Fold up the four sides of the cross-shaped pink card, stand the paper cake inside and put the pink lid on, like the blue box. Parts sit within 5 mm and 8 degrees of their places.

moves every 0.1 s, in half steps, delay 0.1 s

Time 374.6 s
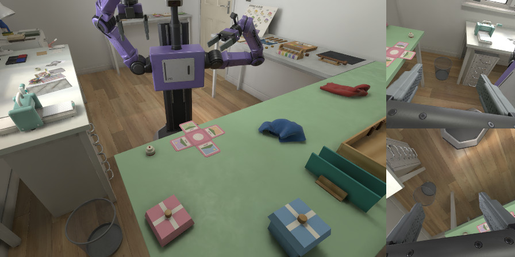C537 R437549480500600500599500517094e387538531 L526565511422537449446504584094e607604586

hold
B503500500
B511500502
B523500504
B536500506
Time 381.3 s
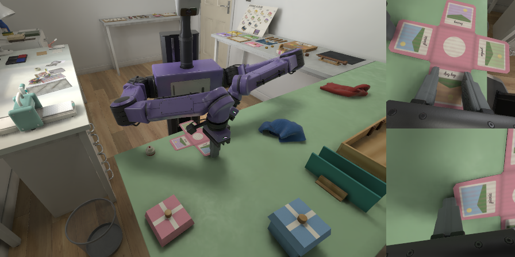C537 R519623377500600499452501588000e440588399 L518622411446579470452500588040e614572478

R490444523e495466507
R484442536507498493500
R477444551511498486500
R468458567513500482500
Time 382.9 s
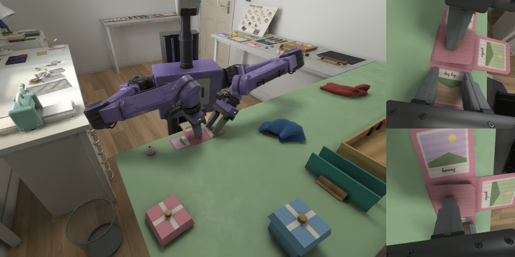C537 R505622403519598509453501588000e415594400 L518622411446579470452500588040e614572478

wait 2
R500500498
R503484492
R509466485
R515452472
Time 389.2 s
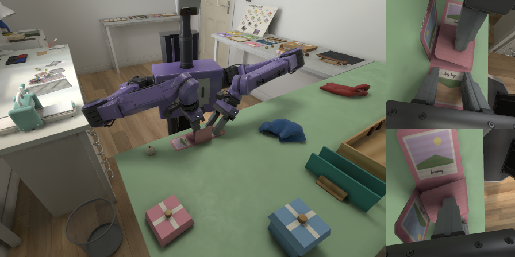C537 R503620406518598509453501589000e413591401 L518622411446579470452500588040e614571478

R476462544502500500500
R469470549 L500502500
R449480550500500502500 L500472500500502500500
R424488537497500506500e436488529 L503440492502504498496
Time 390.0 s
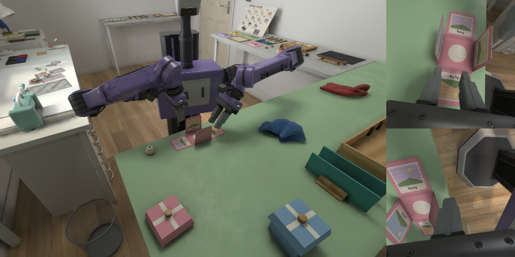C537 R486612415514599506454501589000e399586408 L521611406449582474453498588032e612568476

R448534367490500521500 L450488461
R458534373491500519500 L440496469500500500495
R472540408491500515500 L450500475
R488548451e506530491 L469502482500498500495
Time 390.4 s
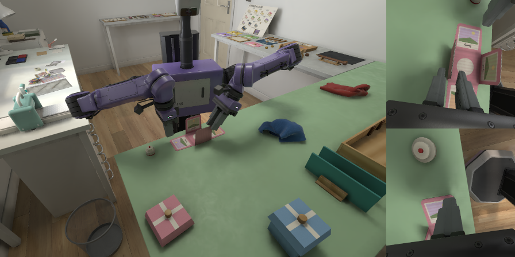C537 R476616394503600502454500589000e396588409 L516607397451585480454495589021e603563466

R499544486 L485500491
R504532499 L496498499498500500484
R506516503
R508508503
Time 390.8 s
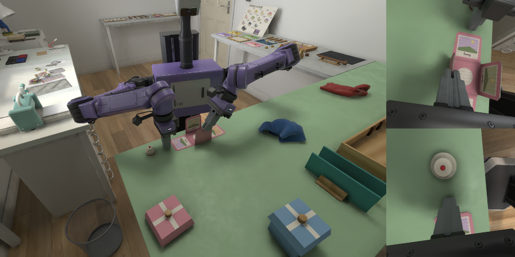C537 R474624388500600500454500589000e397593408 L511607395452585479454495588000e600562463

R509502506
R513502506
R515502507
R515502507
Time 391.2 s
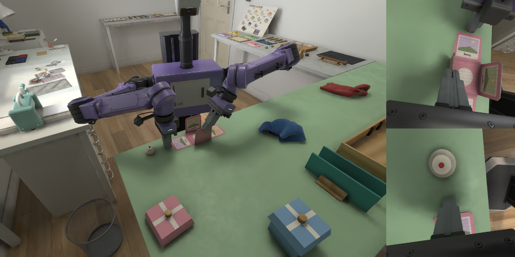C537 R475624389500600500454500589000e397593407 L511607395451585479454495589000e600562463

hold
R508502503
hold
hold
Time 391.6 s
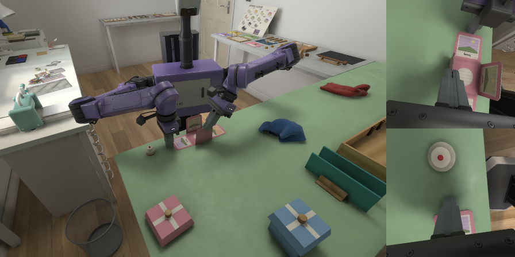C537 R477624389499600499454500589000e398592407 L512607395452586480454496589000e600562463

R506496503
R507488505
R507476505500502498500
R509466508503502496500
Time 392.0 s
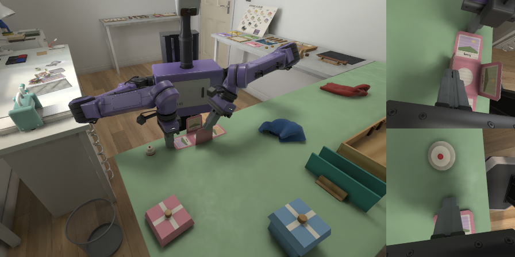C537 R477623390499600499454500589000e399592407 L512607395453586480454496589000e600562463

R515454509509500483500
R522448512515500470500e493508503
R537446519519500461500
R548452525522500457500
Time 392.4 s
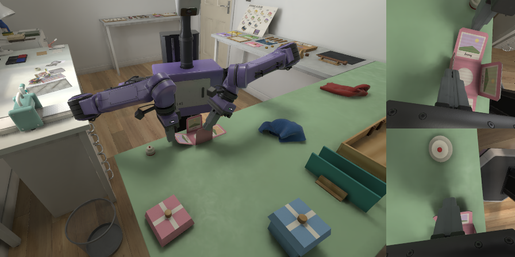C537 R479616391509600504454500589000e398589407 L512607395453586480454496589000e600562463

R565462534522500457500
R576478540522500457500
R582502543522500457500e508556489
R580524541522500457500
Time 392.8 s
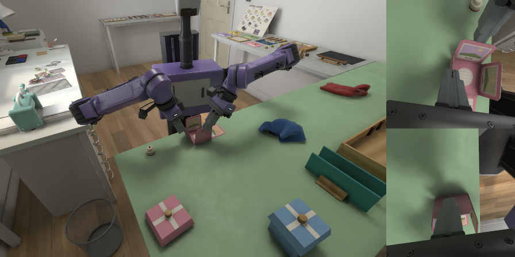C537 R490610397533593516454500589000e399593407 L511607395452585479454495589000e600562463

R571542535522500455500
R558548529521500459500
R537546519515500470500
R522536512
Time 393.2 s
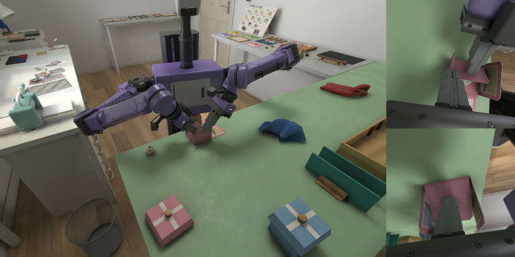C537 R502616403554580528454500589000e399606406 L511607395451585479454495589000e600562463

R511526506
R507518505
R504512503
hold
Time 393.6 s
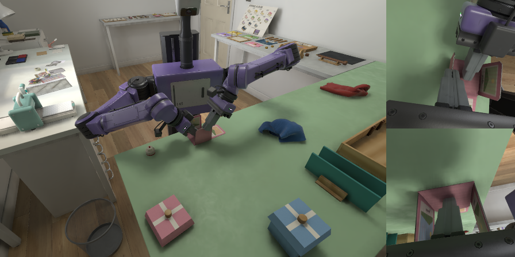C537 R504621404557577529454500589000e398610407 L511607395451585479454495589000e600562463

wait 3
R500502500
R494494497e500504500
R487482494
R474470487
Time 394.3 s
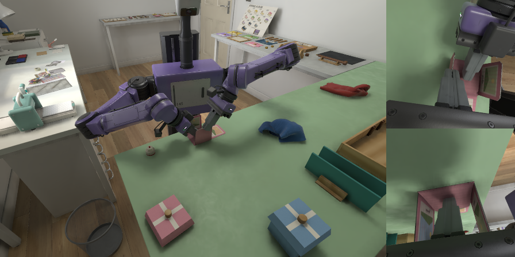C537 R504620404557577529454500589000e398611407 L511607395452585479454495589000e600562463

R463460481
R450462475
R440466469 L500500500500500500522
R437472466497500508500e475482516 L502500502
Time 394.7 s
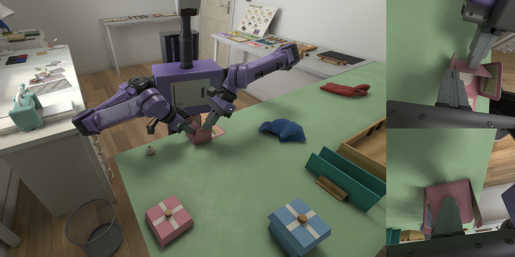C537 R497614400557577529454500589000e395608408 L511607395451585479454495589001e600562463

R440472473494500513514 L509500506
R468458511489500516500 L530500515
R497444552487500514511 L552502527
R530438584488500510500 L574506543501502494500
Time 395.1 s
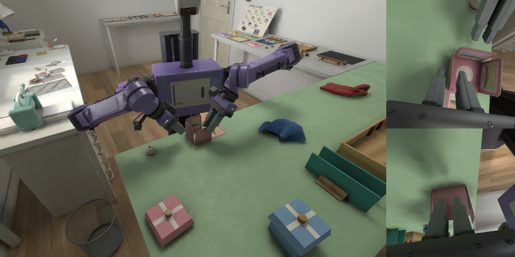C537 R489608398552581526455501589024e391604411 L514607396451585479454495589022e601562464

R547450590490500508500 L582512555504502489493
R549490568e539486476 L571520555510502477500
R543530542498500502495e527510483 L552526552514500468493
R527544519e514524490 L534528547517500460500
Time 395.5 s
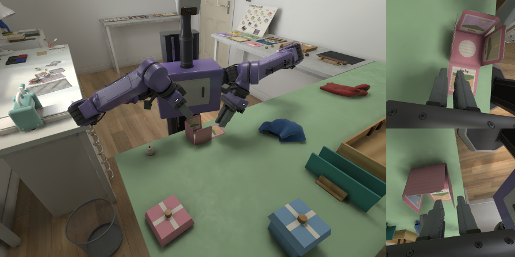C537 R496602411548585521455504589021e396596408 L527610405458589482454497589010e609565474

R513534506500500498496 L527528545518500458497
L528526548518500458500
R500506500500500500485 L530526550517502460495
L530526548517502460500
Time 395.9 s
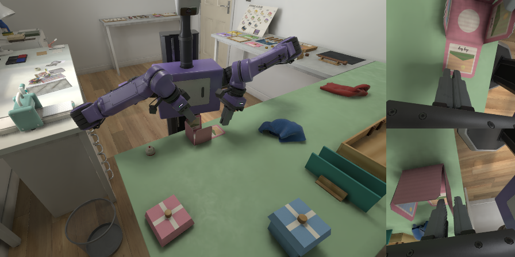C537 R499607413549585521455504589002e398599407 L532614413480597491454499589000e605559475

L527526543517502462500
L517536529513500472500
L507542516
L499542504
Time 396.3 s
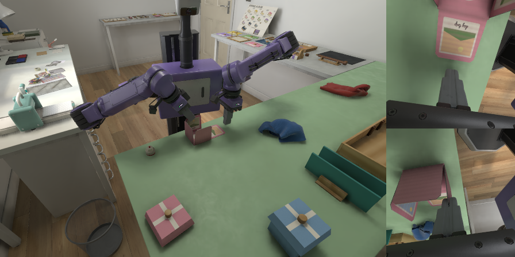C537 R498607413549585521454504589000e397600407 L536619420499600500454500589000e600554474

L498530500
L494516497
L492506497
L489502494
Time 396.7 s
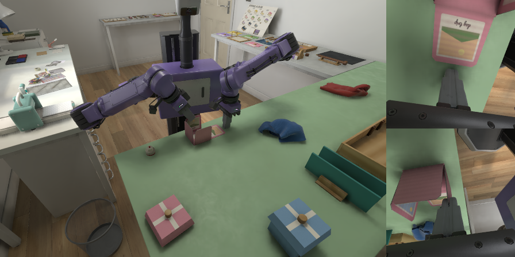C537 R498607413549585521454504589000e397600407 L535624420500600500454500589000e599554472

L487502494
L485502491
L485502491
hold
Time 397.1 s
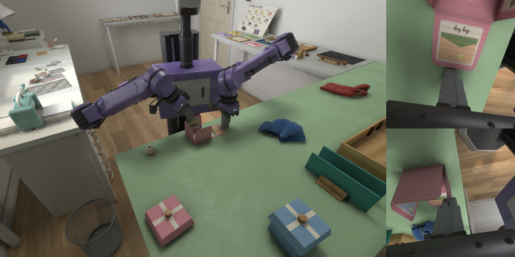C537 R499607413549585521454504589000e397600407 L534624419500600500454500589000e598554470

hold
hold
hold
hold
L494496497
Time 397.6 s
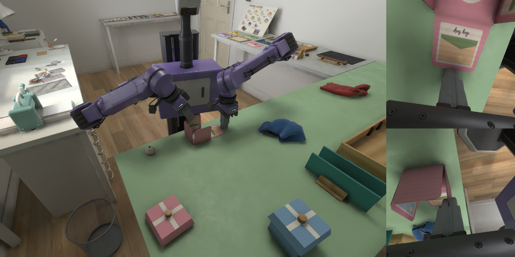C537 R498607413548585521455504589000e397599407 L533624418500600500454500589000e597554469

L492488497500502500500
L491476494
L489464494497502504500
L483454493491502517500
L477448490485502530500
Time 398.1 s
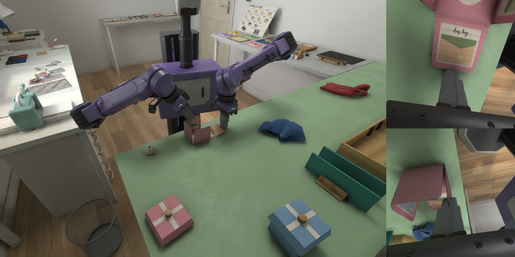C537 R498607412548585521455504589000e397599407 L532621418501600500455500589000e596553469

L462446483481500539500
L450450475478500543500
L435462466478500545500
L424478460478500545500
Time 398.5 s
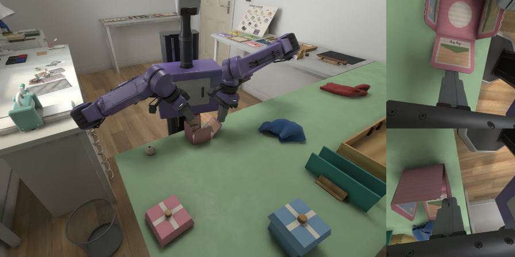C537 R498607413548585521455504589000e397599407 L527612415483598491455500589000e602556473

L418502457478500543500
L420524459478500543500
L429542465478500543500e516544476
L442548471480500543500
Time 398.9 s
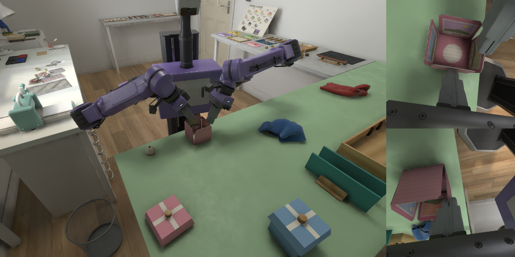C537 R498607413549585521455504589000e397599407 L514611408459589479455501589000e604561469

L461544481486500532500
L477536490
L489526496
L492520497
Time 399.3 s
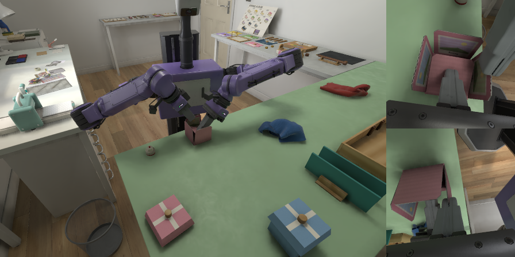C537 R498607413549585521454504589000e398600407 L506619404443577471455500589000e607568466

hold
L498506500
hold
hold
hold
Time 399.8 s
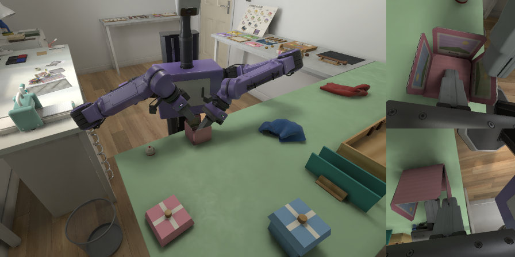C537 R498607413549585521455504589000e397600407 L505621404442576471455500589000e606569466

L500504500
L506494503
L513484506
L526470513
L539460519
L550462525
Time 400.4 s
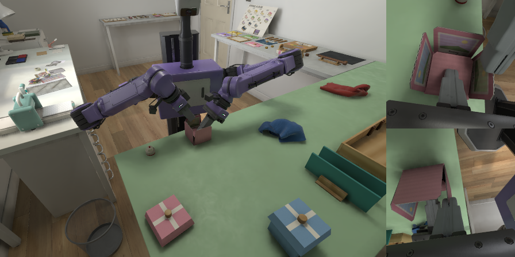C537 R498607413549585521454504589000e398600407 L507618405442577471455500589000e608569468

R500500500500500500519 L560466531
L565472534
R500496500 L565472534
R492472499 L554460528
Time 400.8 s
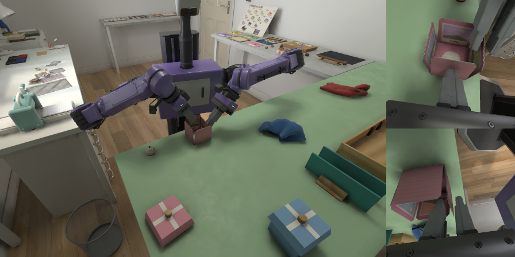C537 R498607413549585521454504589019e397600407 L516612410442576471455500589000e614572477

R486448498500502500500 L539448519
R484448497 L520456512
R490470498 L509474506
hold
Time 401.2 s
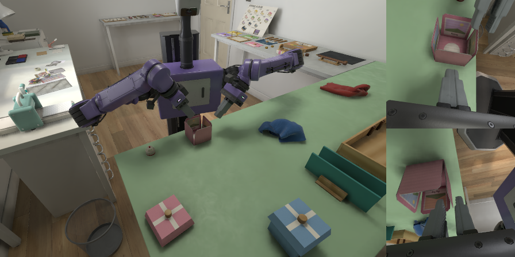C537 R497601412549585521455504589019e397596407 L524605414442576471455500589000e618574485

hold
hold
R492482497495492503500 L511478498500498490510
R484464489488484508503 L526456492498496477527
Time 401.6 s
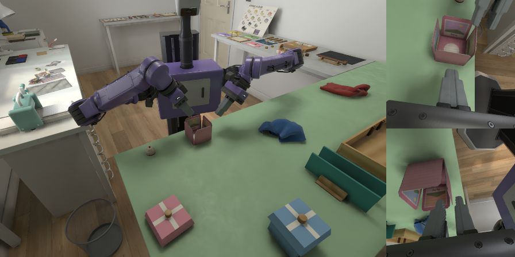C537 R496600412549585521455504589019e397595407 L524604414443577471455500589000e618574485

R467462478477468514500e521464494 L560438484497494457500
R453474467468456521503e519466495 L591438478498490443535
R444490462463448524500e513474498 L623452471498488433500
R441498457461446526503 L636468467496486428523
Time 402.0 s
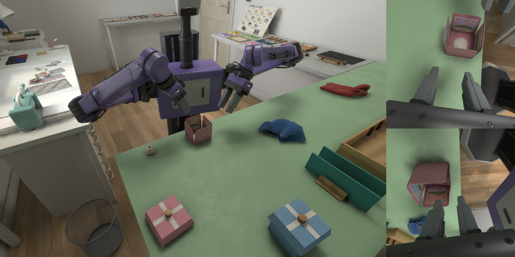C537 R492595409540590518442509581025e399591407 L532596412460586469453510588057e614566486

R441502455461446526500 L625482471497488437500
R441502455461446526500 L602488477499490449500
R439502453461446526500e482466519 L561492486499494469500
R439502453461446526505e477464524
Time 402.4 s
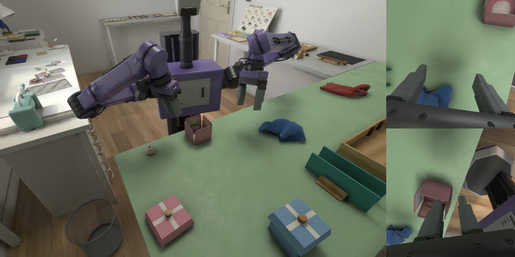C537 R482595402522597507418515555028e400586407 L553591407495594466454528584080e609558488

R440504451461446526500e468466531
R438510450461448526500e464480530 L502500500
R434528446463450526500e454502530
R431544445466454522500e450530528
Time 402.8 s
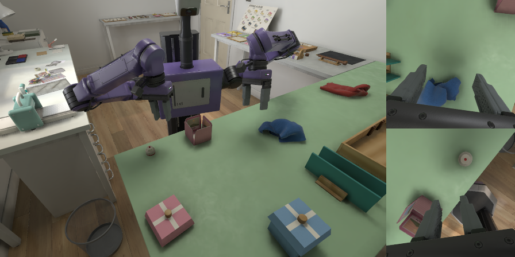C537 R472595394508599489403510523033e395581412 L557591406501594466455531584080e608557489

R440554451475464518500 L500502500
R454552463482476511500
R473534479491488506500
hold
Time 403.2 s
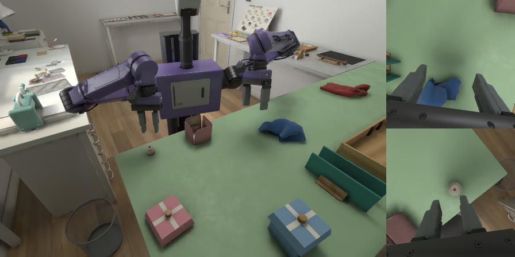C537 R461603385501596474400501500033e387587416 L557591406502594466455531584080e608557489

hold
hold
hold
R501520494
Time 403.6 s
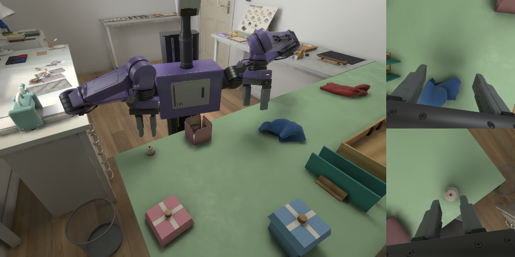C537 R460605384501596472400500498033e386589417 L557591406502594466455531584080e608557489

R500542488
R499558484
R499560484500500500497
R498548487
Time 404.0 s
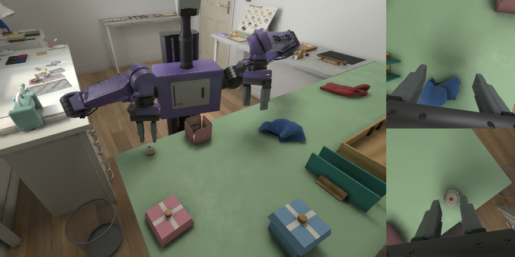C537 R460612382500596472400500498032e385592416 L557591406502594466455531584080e608557489

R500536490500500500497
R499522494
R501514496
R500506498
